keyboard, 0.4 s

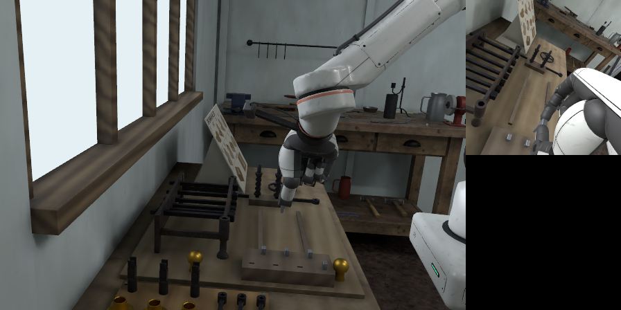R 126 309 816, -11 99 10, 21 -7 97, 0, tips 25 51 154, 26 80 156, 9 64 89, -14 61 80, -31 59 72. Base. Camera 481, 1 26 97, 100 -5 0

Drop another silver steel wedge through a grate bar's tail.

> a65 r27 w58 j2
